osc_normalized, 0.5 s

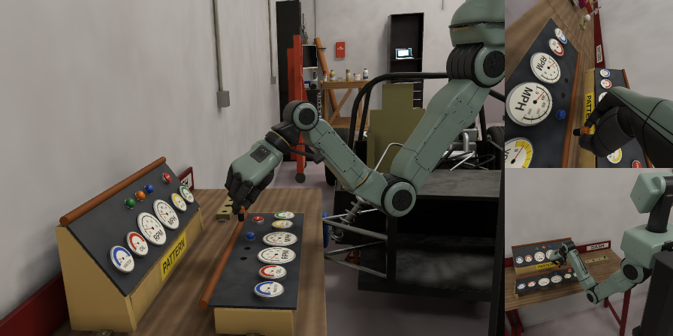R 707 192 124, 40 -28 -87, 60 80 1, 5, tips 20 39 149, 21 72 150, 9 54 76, -14 52 68. Base. Camera 629 1192 450, 5 -97 -23, -100 -3 -5

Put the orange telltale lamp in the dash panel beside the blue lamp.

[-0.081, 0.522, -0.099, 0.002, 0.002, -0.025, 1.00, 0.000, 0.000, 0.000, 0.000, 0.000, 0.000, 0.000, 0.000, 0.000, 0.000, 0.000, 0.000, 0.000, 0.000, 0.000]
